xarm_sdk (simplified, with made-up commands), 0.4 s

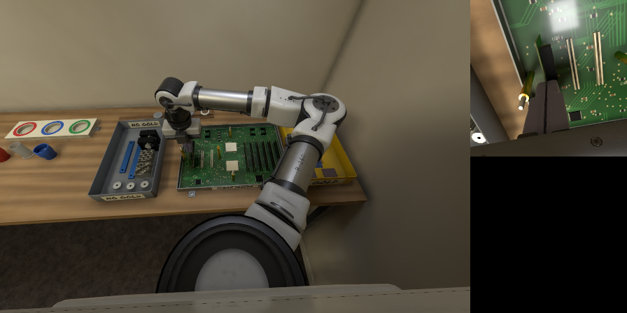R 649 145 901, 0 0 -100, 2 -100 0, 0. Base. Head -2 54. Camera 243 -3 1411, 58 -2 -81, -4 -100 0
arm.set_servo_cartesian([649.5, 145.1, 901.0, -179.8, 0.0, 1.2])
arm.set_gripper_position(2)
base.move(0.0, 0.0, 0.0)
head.move(-2.3, 54.5)

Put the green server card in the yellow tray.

arm.set_servo_cartesian([649.2, 143.2, 944.6, -180.8, -0.1, 1.2])
arm.set_gripper_position(0)
